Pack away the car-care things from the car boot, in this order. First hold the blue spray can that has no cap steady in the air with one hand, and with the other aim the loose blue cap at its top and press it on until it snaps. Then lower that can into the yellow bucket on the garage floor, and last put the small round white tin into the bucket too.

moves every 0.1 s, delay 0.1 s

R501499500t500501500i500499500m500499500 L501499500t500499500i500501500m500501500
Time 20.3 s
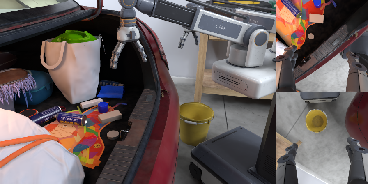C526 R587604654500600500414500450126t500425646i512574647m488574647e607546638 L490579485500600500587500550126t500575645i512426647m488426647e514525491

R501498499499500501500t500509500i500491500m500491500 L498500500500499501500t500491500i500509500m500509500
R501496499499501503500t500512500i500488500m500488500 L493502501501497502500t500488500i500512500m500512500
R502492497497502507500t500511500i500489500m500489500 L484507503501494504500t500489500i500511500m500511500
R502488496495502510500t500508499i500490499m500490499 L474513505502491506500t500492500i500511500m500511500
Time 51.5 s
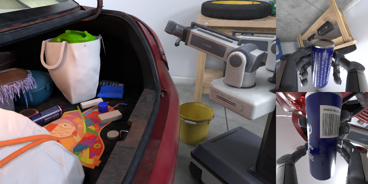C526 R594576624427461443543539418065t500458646i512541647m488540647e651596637 L587589626567542561451464579049t500533645i512467646m488467646e565568572

R508503506496497502500
R504501502
hold
hold
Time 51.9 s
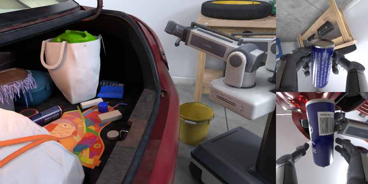C526 R598578627431455443546534418069t500456646i512543647m488542647e652601640 L587589626567542561451464579049t500533645i512467646m488467646e565568572

hold
hold
hold
R500499499
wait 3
Rt500505500i500495500m500495500
hold
Rt500505500i500495500m500495500
Rt500505500i500495500m500495500
Rt500505500i500495500m500495500
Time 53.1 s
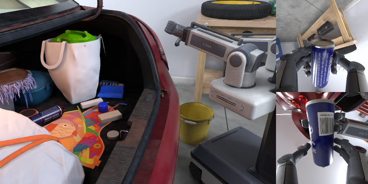C526 R598578627431456443546534418060t500461646i512538647m488538647e652601640 L587589626567542561451464579049t500533645i512467646m488467646e565568572

Rt500505500i500495500m500495500
Rt500505500i500495500m500499500
Rt500501500i500499500m500499500
Rt500512497i500491498m500490498
Rt500523494i500482496m500481496
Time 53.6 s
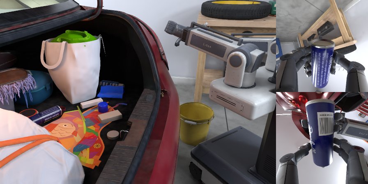C526 R598578627431456443546534418053t500465646i512535647m488535647e652601640 L587589626567542561451464579049t500533645i512467646m488467646e565568572

Rt500530490i500476494m500476494
hold
Rt500530489i500475493m500475493
Ri500475494
Rt500529490
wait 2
L499497498t500485497i500513498m500513498
L498496497t500501500i500501500m500501500
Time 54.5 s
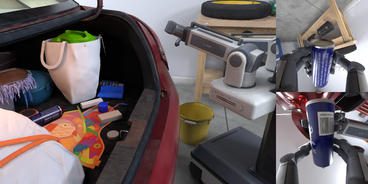C526 R598578627431456443546534418049t500468645i512534646m488534647e652601640 L587589626567543561451464580049t500533645i512467646m488467646e565568572

L498497498t500501500i500499500m500499500
Lt500502500i500497500m500498500
Lt500503500i500497500m500497500
L499498498t500508500i500493500m500493500
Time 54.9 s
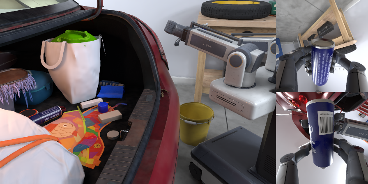C526 R598578627431455443546534418049t500468645i512534647m488533646e652601640 L587589626567542561451464579054t500536645i512465646m488464647e564567572

L496496495t500513500i500487500m500486500
L490494491m500489500
L481490483500499501500i500493500
L472487476500499502500
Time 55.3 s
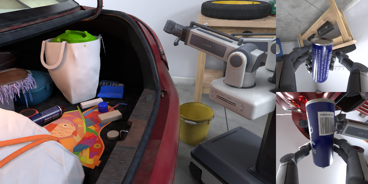C526 R598579627431456443546534418049t500468645i512534647m488533646e652601640 L586588625567542561451464579072t500545645i512456647m488455647e562567570

L465486470499498506500
L460488466499497510500
L459491463499495514500
R500499499 L458493462499494517500
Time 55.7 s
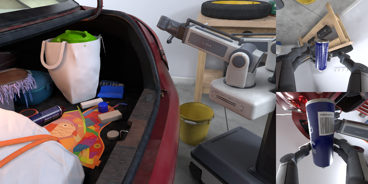C526 R598578627431456443546534418049t500468645i512534647m488533646e652601640 L571583613562548562452461578080t500549645i512452647m488452647e554560561

R498500499500500499500 L460494461498493518500
R495503500501501497500 L461494459498494518500
R492506500503502494500 L463495457498494518500
R488510500504503492500 L465494455499494518500
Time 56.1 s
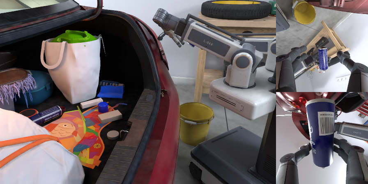C526 R597579627430457443546534418049t500468645i512534647m488533646e652601640 L554581596542562566455451575080t500549645i512452647m488452647e550552547

R485513499505504490500 L468494453499494518500
R483515500506504489500 L470494452498495518500
R482515500506505489500 L472495451498495517500
R482515500505505489500 L474495450498496516500
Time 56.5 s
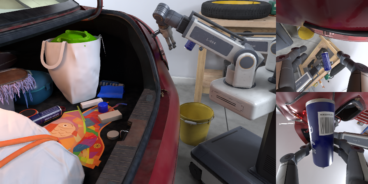C526 R590585627422471444546533418049t500468645i512534647m488533646e650599639 L539579577520571567463442573080t500549645i512452647m488452647e549546531

R482515500505505488500 L476496449498497516500
R482515500506505488500 L477496448498497515500
R482515500506505488500 L478498447498498514500
R482516500506505489500 L478500447497499512500
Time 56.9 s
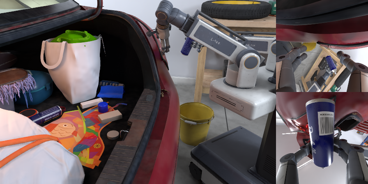C526 R582593628415489448546532417049t500468645i512534647m488533646e647596638 L529577556500575566472437572080t500549645i512452647m488452647e551544515

R481516500506505489500 L478503448495500511500
R482515500506505489500 L476507450494501510500
R484513500505505489500 L474512454492502508500
R485512499504505490500 L471517458491504506500
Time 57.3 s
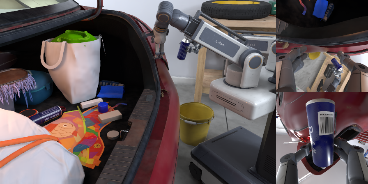C526 R574600628411507454545532417049t500468645i512534647m488533646e643593635 L519579534488578561483437576080t500549645i512452647m488452647e549543501

R489508500503503493500 L467523466489505504500
R493504500502502496500 L463528475487506503500
R498501501 L460532486486506501500
L459535494486506500500
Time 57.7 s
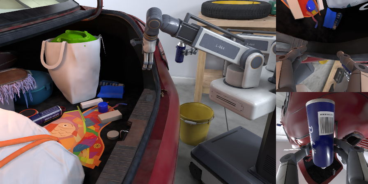C526 R569605628411518459545531416049t500468645i512534647m488533646e639591633 L505589519486585550492448585080t500549645i512452647m488452647e536546494

L458536501486506499500
L458536506487505499500
L458536511488504499500
L459536514488504500500
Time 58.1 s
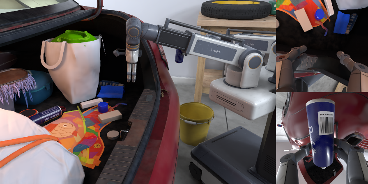C526 R569605628411519459545531416049t500468645i512534647m488533646e639591633 L488604517492594534499466594080t500549645i512452647m488452647e517554500

L459535515489504500500
L459534516489504500500
L459534516490503500500
L460534517490503500500
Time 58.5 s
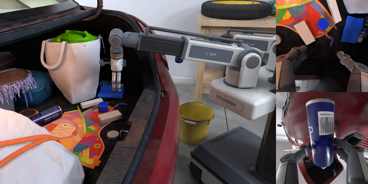C526 R569605628411519459545531416049t500468645i512534647m488533646e639591633 L470620523495598519504481598080t500549645i512452647m488452647e498564512

L463531516491503500500
L468526515493502500500
L477518510495501500500
L486511507497501501500
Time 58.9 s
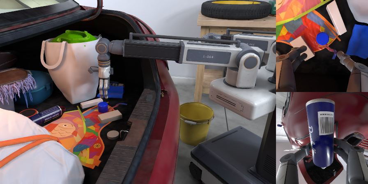C526 R569605628411519459545531416049t500468645i512534647m488533646e639591633 L454634529497600507508494599080t500549645i512452647m488452647e482574524

L494504503
hold
L501498499500500500500
hold
hold
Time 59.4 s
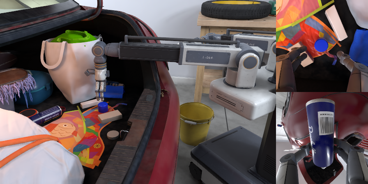C526 R569605628411519459545531416049t500468645i512534647m488533646e639591633 L450637531497600504509497600080t500549645i512452647m488452647e478577527

L501498500
hold
L501497501
hold
L501498500
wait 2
L501501500500503500500t500494500i500505500m500505500
L501505500499506501500
